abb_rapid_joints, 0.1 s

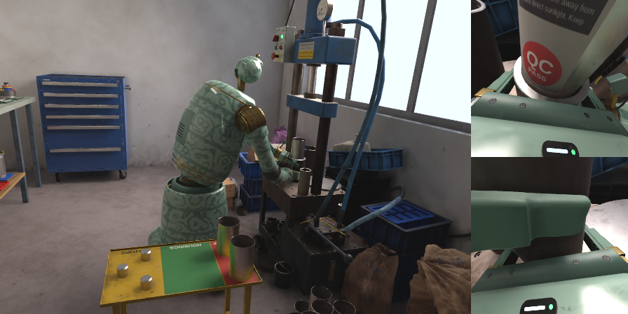R joints 54 -5 -51 55 -74 -8 -84, 695 123 491, 76 60 -24, 62 -79 0, 107. L joints 66 43 -69 95 -3 -11 -118, 695 112 566, 72 -62 -32, -65 -76 0, 106. Torso joints 37. Base. Camera -407 -1512 1141, 37 89 -28, 93 -37 5
T_ROB_R: MoveAbsJ [53.7,-5.3,-51.3,55.0,-73.8,-8.0,-83.7], vmax, fine, tool0;
T_ROB_R: g_MoveTo 106.8;
T_ROB_L: MoveAbsJ [65.8,42.9,-68.8,94.7,-2.8,-11.2,-117.5], vmax, fine, tool0;
T_ROB_L: g_MoveTo 105.7;
Set_torso [36.8];
Set_base [0.0,0.0,0.0];

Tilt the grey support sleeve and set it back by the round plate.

T_ROB_R: MoveAbsJ [51.9,-3.0,-57.1,61.7,-59.5,-15.0,-91.7], vmax, fine, tool0;
T_ROB_R: g_MoveTo 96.5;
T_ROB_L: MoveAbsJ [60.3,46.4,-65.3,101.2,-5.0,-12.9,-116.8], vmax, fine, tool0;
T_ROB_L: g_MoveTo 95.5;
Set_base [0.0,0.1,0.0];
